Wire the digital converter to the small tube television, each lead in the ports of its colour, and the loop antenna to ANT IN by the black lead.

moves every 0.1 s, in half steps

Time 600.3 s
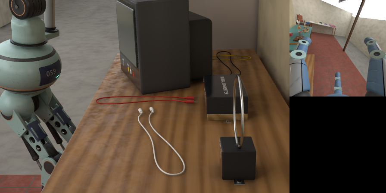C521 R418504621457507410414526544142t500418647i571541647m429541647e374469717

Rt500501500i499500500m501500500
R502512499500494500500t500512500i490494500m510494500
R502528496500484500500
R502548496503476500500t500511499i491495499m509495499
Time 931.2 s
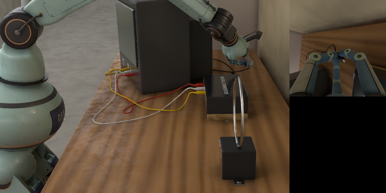C521 R580613629548571552460570441005t500492643i511505645m489502645e477522591

R508490426498536500500
R505494422498532500500
R501496421498526500500
R499498420498520500500
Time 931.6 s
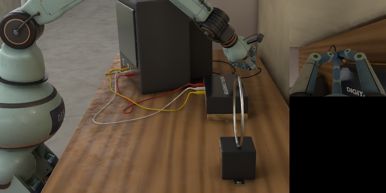C521 R581612609559571538446570453005t500492643i511505645m489502645e474516587

R495500421498516500500
R493500421500516500500
R494498419500516500500
R494500419500514500500
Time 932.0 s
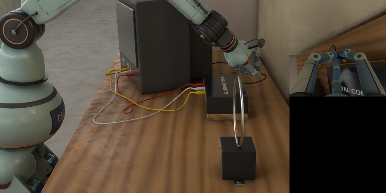C521 R580612592563572531441569459005t500492643i511505645m489502645e472514580

R494500419500514500500
R493500421500514500500
R493502421498514500500
R492502419498514500500
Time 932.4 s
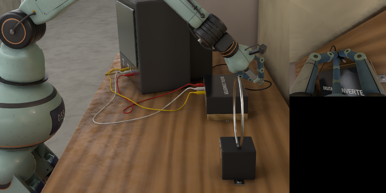C521 R579612574566572524437569465005t500492643i511505645m489502645e471513574

R490502420500514500500
R485504421500516500500
R477508423500518500500
R468514430500516500500
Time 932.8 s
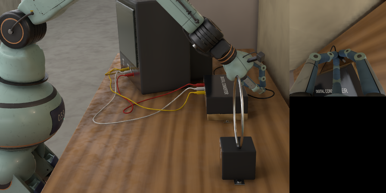C521 R575613557568572516433569473005t500492643i511505645m489502645e469512568

R459520434500516500500
R449522445498514500500
R439522455498510500500
R432522467500506500500
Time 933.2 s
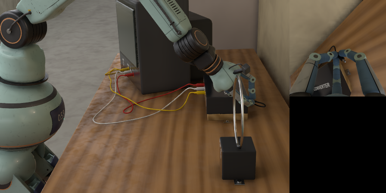C521 R563618545569572510431569479005t500492643i511505645m489502645e466510563

R426520477
R423520488500498502500
R420520493500494502500
R422518493500492500500
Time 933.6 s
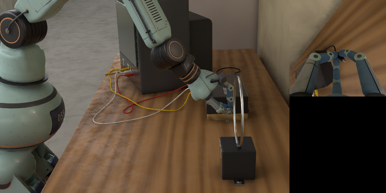C521 R546622543569572511431569478005t500492643i511505645m489501645e461505560

R421520491500490500500
R422518484500488502500
R426516477500484502500
R430516468500478500500
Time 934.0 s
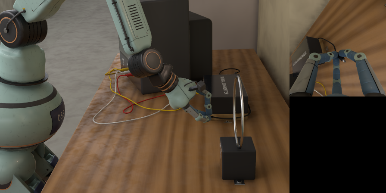C521 R530626539567572518434569471005t500492643i511505645m489501645e457503554

R429518462500472500500
R430516458500470502500
R431516455500470502500
R435514452500472500500
